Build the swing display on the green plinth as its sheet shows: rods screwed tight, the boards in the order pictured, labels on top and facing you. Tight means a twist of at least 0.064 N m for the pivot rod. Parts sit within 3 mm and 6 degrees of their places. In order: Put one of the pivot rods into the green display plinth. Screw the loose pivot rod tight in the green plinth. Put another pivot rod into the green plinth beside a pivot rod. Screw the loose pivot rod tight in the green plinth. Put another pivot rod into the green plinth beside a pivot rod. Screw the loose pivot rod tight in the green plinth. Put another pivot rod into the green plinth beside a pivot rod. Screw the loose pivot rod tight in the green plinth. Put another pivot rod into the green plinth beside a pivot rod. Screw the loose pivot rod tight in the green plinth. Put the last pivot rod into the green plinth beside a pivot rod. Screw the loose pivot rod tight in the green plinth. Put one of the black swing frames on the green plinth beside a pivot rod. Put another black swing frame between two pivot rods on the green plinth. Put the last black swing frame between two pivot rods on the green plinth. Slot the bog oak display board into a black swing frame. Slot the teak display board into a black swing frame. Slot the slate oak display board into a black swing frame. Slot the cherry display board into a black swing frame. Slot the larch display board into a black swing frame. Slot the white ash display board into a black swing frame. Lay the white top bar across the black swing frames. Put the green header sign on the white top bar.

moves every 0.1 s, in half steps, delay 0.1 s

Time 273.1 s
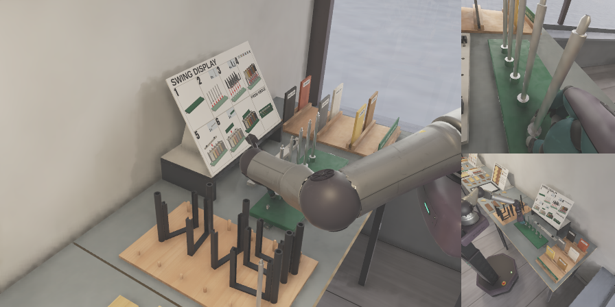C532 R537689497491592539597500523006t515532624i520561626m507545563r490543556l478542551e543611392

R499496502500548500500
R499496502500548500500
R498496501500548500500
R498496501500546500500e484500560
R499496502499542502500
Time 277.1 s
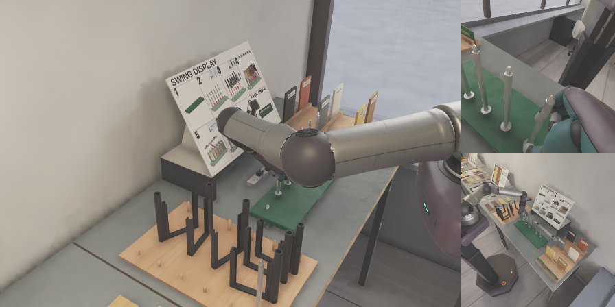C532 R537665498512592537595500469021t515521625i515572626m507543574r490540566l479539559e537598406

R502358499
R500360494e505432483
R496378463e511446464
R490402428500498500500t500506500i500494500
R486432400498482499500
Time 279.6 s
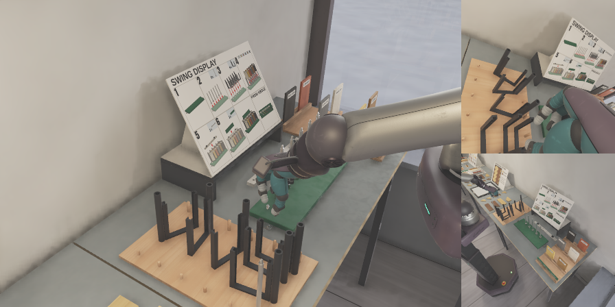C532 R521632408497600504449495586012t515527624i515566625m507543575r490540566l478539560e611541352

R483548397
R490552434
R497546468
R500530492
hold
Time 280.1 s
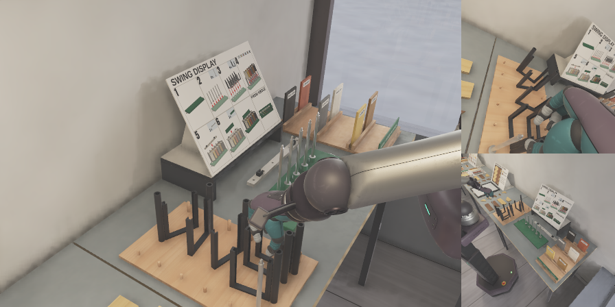C532 R518641394497600504447495585012t515527624i515566625m507543575r490540566l478539560e611549347

hold
hold
hold
R501512504500498500500
R500528506
R500550506
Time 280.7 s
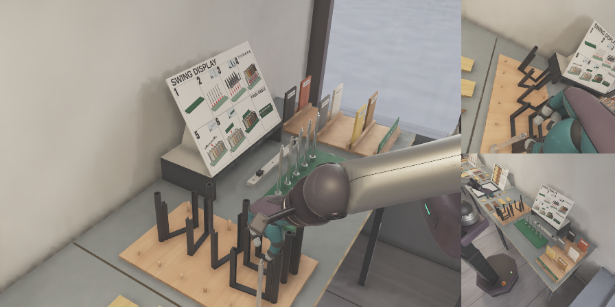C532 R518643394497600504447496585012t515527624i515566625m507543575r490540566l478539560e610550346

R499560504
R499558502
R501544502498500499500
R503526503
hold
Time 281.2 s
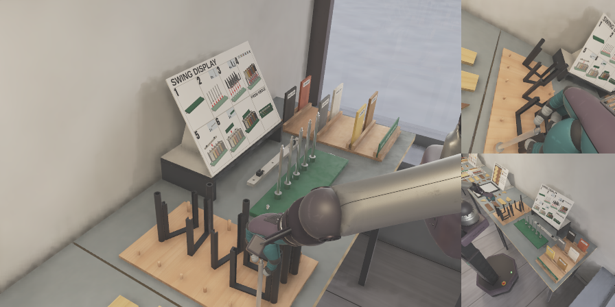C532 R518654395498600503447496584012t515527624i515566625m507543575r490540566l478539560e606555345

hold
Rt500505500i500496500
hold
Rt500505500i500495500
Rt500504500i501495500
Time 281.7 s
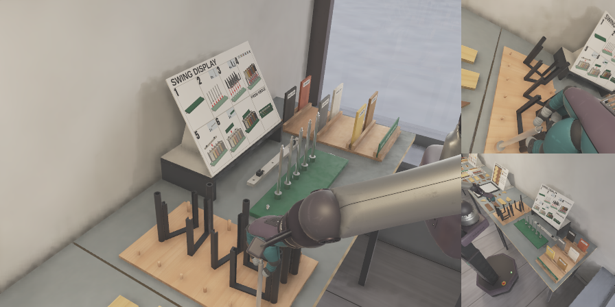C532 R518654395498600503447496584006t515532624i515562625m507543575r490540566l478539560e605555345

Rt500504500i501495500
Rt500504500i501495500
Rt500504500i500495500
Rt500502499i500497499
Rt501508497i501493497m500500498r500500498l501500498
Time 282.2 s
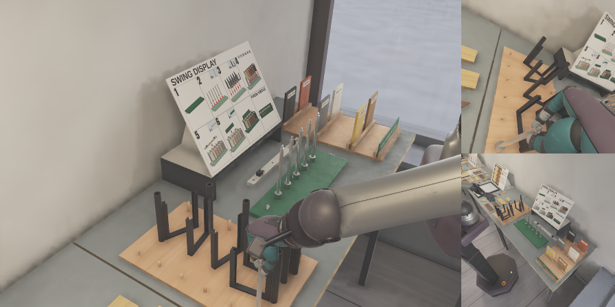C532 R518654395498600503447496584000t515535625i516557626m507543575r490540566l478539560e606555345

Rt501513495i502488495m500500497r500500497l501500497
Rt501514495i502487495m500500497r500500497
Rm500500497r500500497l501500497
Ri502487495m500500497r500500497
Rm500500497r500500497l501500498
Rm500500497r500500497l500500498
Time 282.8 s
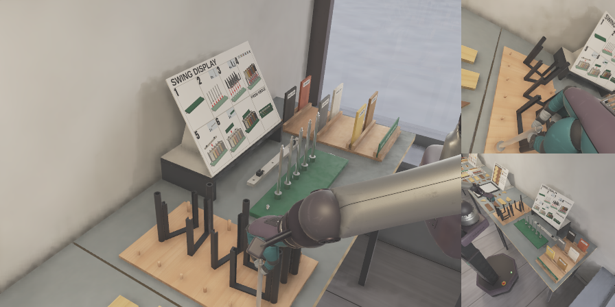C532 R518654395498600503447496584000t515537624i516556625m507544569r490540561l479539555e605555345

hold
Rm500500497r500501497l500500498
R501492502
R502480501m500500497l500501498
R501454502
R501424502m500501498r499501499l500501499
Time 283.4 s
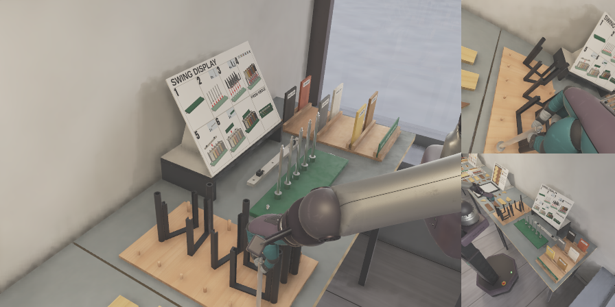C532 R518652395498600503447496584000t515537624i516556625m507544564r490541557l479540552e606554345

R503396511e536450519
R505378526e538440528
R508378550r500502499l500501499e531434536
R511388574e520430546
R512408591500494500500e509426555
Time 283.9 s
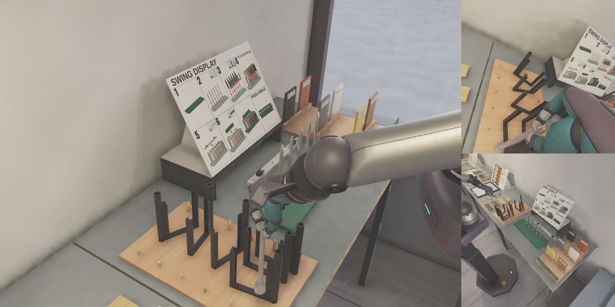C532 R518629401498600503447496584000t515537624i516556625m507545563r490543556l478541551e613541351

R509432597500486500500e498422564
R504450591498474499500e491416579
R496458578497464497500
R488458567493456496500
R481456563490454493500
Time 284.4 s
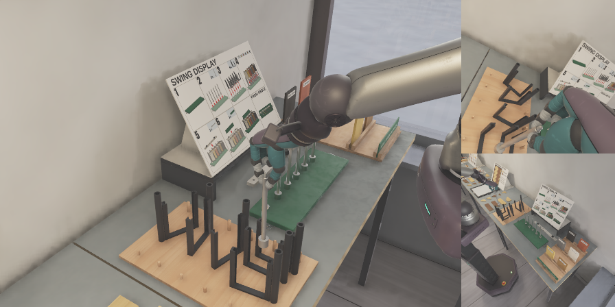C532 R519618418499600500432499573000t515537624i516556625m507545563r490543556l478541551e611523369

R476456566488454492500
R473454569488454490500
R474454572488454490500
R478458573490454491500
R484468575492452493500
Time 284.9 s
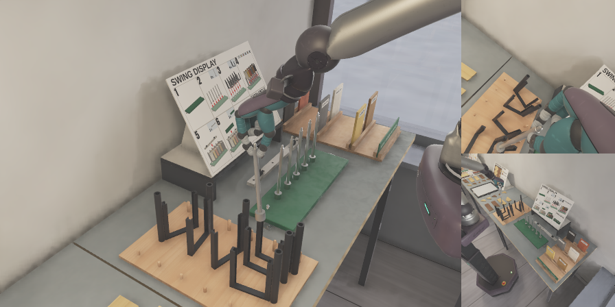C532 R514609431508599493412510547000t515537624i516556625m507545563r490543556l478541551e607508400

R492478577495452494500
R501492580498450499500
R512508579501450502500
R522522573502452507500
R531534570503452509500
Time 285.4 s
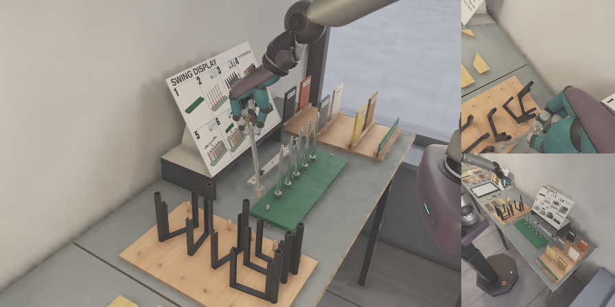C532 R514609447512599495402512515000t515537624i516556625m507545563r490543556l478541551e603507416

R537542563502452513500
R542548561502452515500
R544552557502454515500
R544552555501454517500
R540550554500452515500e448520547
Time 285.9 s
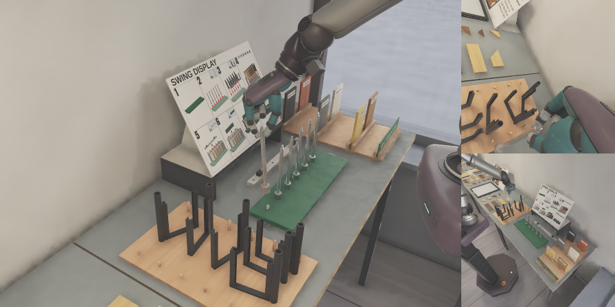C532 R521618459503600499402503482000t515537624i516556625m507545563r490543556l478541551e597508426

R536546553500452515500
R530542559499454510500
R523542571500462508500
R518548587499472504500
R516560601499484502500
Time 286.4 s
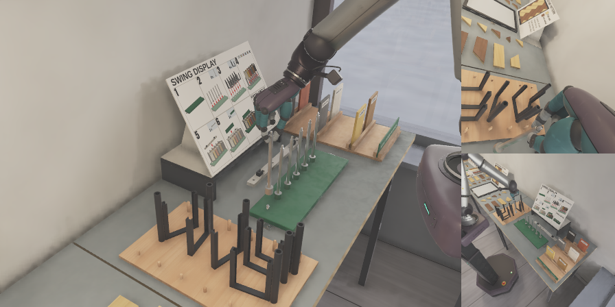C532 R527628472497600498411496454000t515537624i516556625m507545563r490543556l478541551e585514438

R516576594
R513592575
R509590547e446558563
R506574523e458546542
R503546509
